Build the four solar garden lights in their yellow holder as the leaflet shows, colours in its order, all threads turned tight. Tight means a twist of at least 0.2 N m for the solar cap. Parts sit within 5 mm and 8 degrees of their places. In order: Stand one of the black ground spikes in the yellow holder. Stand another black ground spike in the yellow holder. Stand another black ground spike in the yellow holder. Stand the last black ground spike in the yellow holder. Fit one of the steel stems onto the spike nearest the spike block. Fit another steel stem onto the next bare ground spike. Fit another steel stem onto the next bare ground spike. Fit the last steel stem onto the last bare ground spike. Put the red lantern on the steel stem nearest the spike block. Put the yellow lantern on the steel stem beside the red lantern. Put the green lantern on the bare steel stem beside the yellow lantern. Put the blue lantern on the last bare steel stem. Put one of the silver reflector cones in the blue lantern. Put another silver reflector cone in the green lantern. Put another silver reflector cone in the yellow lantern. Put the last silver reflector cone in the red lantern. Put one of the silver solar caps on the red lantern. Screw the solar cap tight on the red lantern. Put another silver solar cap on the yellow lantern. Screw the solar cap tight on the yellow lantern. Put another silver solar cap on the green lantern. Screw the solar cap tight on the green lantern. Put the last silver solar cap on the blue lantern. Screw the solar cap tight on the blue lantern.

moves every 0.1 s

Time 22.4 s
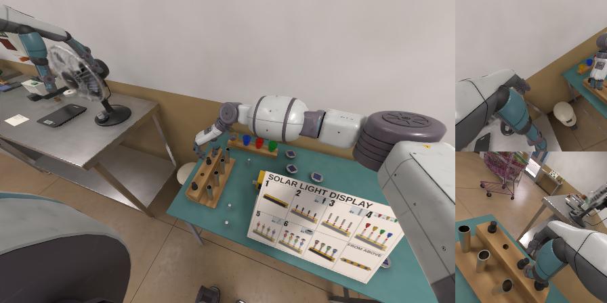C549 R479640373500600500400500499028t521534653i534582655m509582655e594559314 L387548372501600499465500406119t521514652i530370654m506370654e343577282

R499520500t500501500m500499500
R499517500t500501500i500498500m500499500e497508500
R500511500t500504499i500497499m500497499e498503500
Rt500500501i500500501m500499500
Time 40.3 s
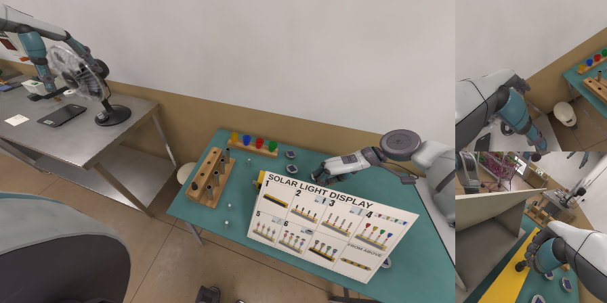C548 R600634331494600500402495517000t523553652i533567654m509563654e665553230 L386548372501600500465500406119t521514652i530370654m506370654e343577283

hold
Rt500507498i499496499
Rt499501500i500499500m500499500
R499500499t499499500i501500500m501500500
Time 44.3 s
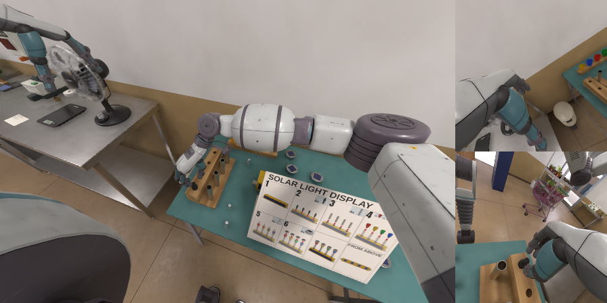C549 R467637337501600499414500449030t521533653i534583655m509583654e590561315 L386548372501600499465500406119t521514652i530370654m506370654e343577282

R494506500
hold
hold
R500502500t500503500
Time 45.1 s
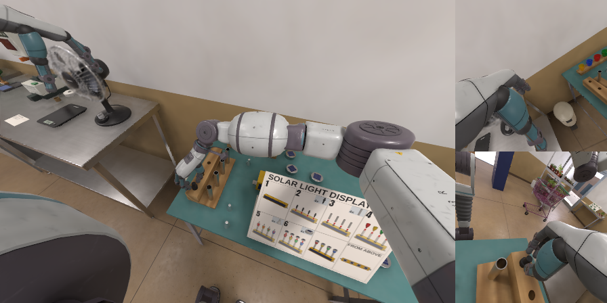C549 R465644337500600500414500450025t522537653i534582655m509582654e587566315 L387548372501600499465500406119t521514652i530370654m506370654e343577282

R499511500t500498500i500498500m500499500
Rt500499500
hold
Rt500501500i500498500m500499500
Rt500505500i500495500m500495500
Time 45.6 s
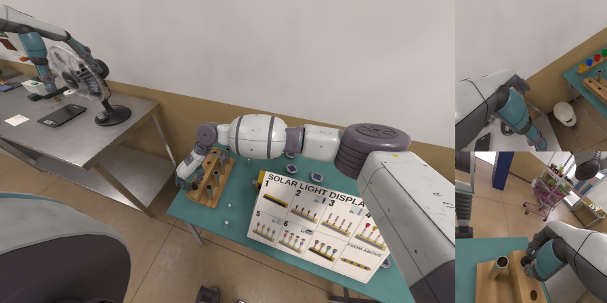C549 R465646338500600500414500449023t521536653i534579655m509581654e587568315 L387548372501600499465500406119t521514652i530370654m506370654e343577282

Ri500495500
Rt500504500i500495500m500495500
Rt500504500i500495500m500495500
Rt500504500i500494500m500495500
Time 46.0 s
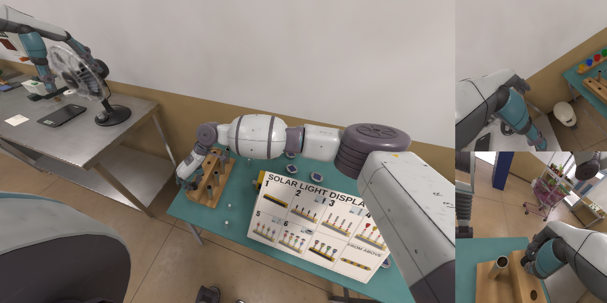C549 R465646338500600500414500449013t521541654i534574655m509574655e587568315 L387548372501600499465500406119t521514652i530370654m506370654e343577282

Rt500499500i500500499m500495500
Rm500495500
Rm500495500
Rm500495500
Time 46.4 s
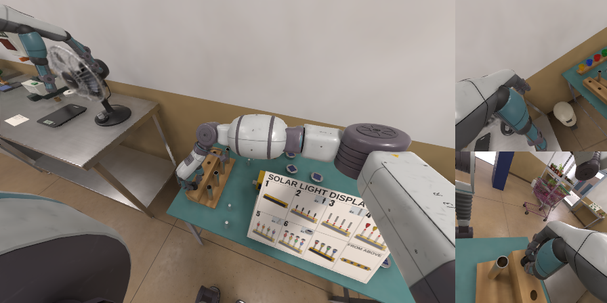C549 R465646338500600500414500449011t521539653i534575654m509568655e587568315 L387548372501600499465500406119t521514652i530370654m506370654e343577282

Rt500504499m500500499
Rt501509498i499497499m499499498
R500497500e500495501
R500483500t501505499i499497500m500499500e502487503
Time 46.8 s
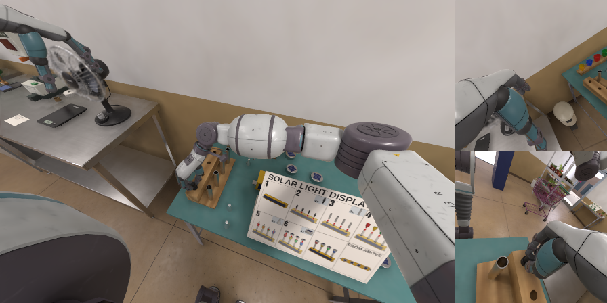C549 R465645338500600500414500450007t521543653i534575654m508566653e587568315 L387548372501600499465500406119t521514652i530370654m506370654e343577282

R500467500e504480503
R500460500i499496499e505477503
R500457500i499495499m500499500e505476503
R502454500500502500500t501505499e508474502
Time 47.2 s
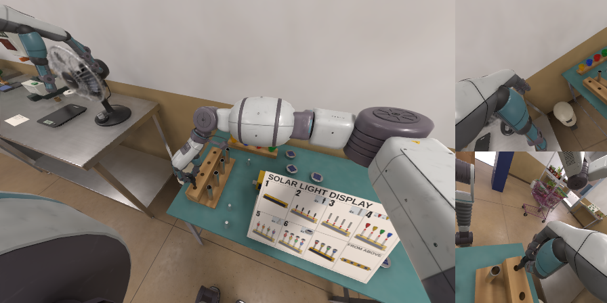C549 R465627337500600500414500450007t521543653i533575655m509566653e589558316 L386548372501600499465500406119t521514652i530370654m506370654e343577282

R504448500500504500500t501506498i500494498m500499499e512470500
R508445500499506501500t501507498m500498499e515468497
R512446499499506501500t501508498i499493498e519469494
R518448498499506500500t502509498e523470491
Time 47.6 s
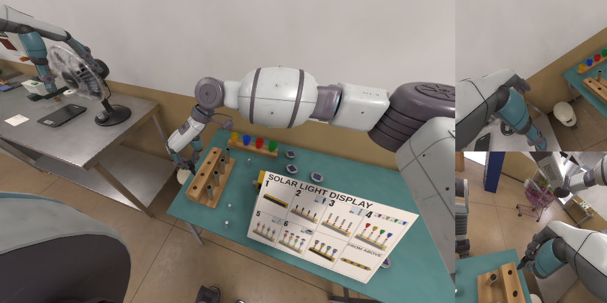C549 R469604337499600501410500457005t520544652i534575655m509564652e595545315 L387548372501600499465500406119t521514652i530370654m506370654e343577282

R524451498499506500500i498493498m500499500e527472488
R531455498499506500500t502509497i498491497m500498499e532475484
R537460497500506500500e535478480
R542465496500506501500e539483476
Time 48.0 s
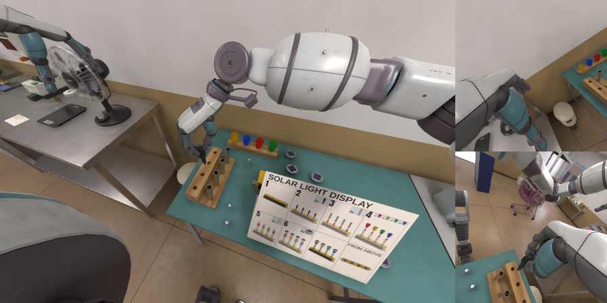C549 R483585336499600501406499466004t520545652i534575655m509562652e609533308 L387548372501600499465500406119t521514652i530370654m506370654e343578282

R547470496499506501500e541486472
R551477495499506500500e541491469
R553482496499505500500e541494466
R554489495499505500500e540499464
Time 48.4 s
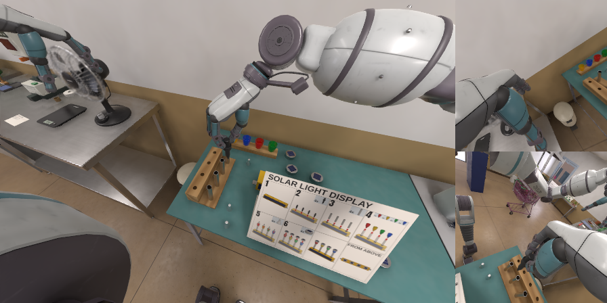C549 R505575334497600501403498474003t520545652i534575655m509562652e627529295 L386548372501600499465500406119t521514652i530370654m506370654e343577282

R555494495499506500500t503509498e538501462
R556498495499506499500e538504459
R556501495499506500500e535505458
R555505495499506500500e532506457
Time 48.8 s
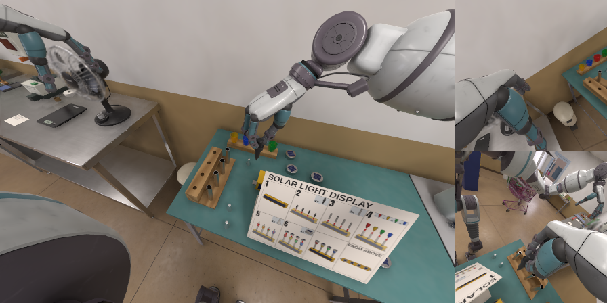C549 R529575331497600501401497483003t520545653i534575655m509562652e644530277 L386548372501600499465500406119t521514652i530370654m506370654e343577282

R555507495499506499500e529507457
R555510496500506499500e526508457
R555513496500506500500e524509457
R554514495499505500500e521509458
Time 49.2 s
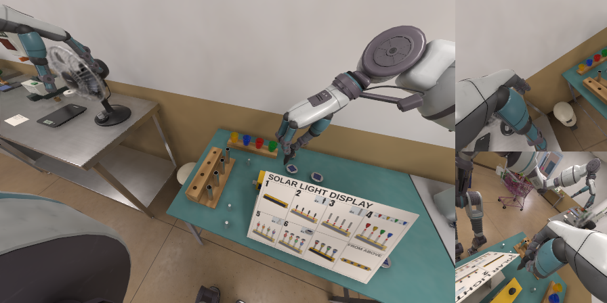C549 R553579329497600501400497492003t520545653i534575655m509562652e656534257 L386548371501600499465500406119t521514652i530370654m506370654e343577282

R553515495499506500500e517509460
R552517495500506500500e515509459
R552520495500506499500e513509461
R551522495499506499500e511509464
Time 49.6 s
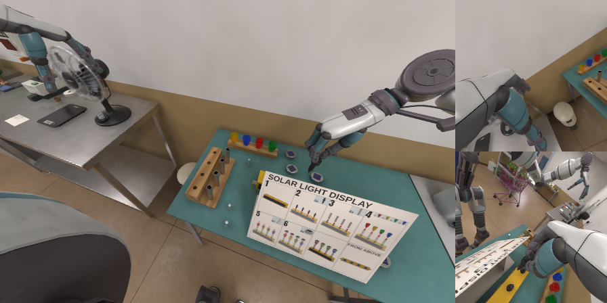C549 R575587327496600501400496501003t520545653i534575655m509562652e663538240 L387548372501600499465500406119t521514652i530370654m506370654e343577283

R551523495499506500500t504509498i499490497e509509466
R550525496500506500500e507508467
R549526496500506500500e505508470
R547528496500506499500e504508473
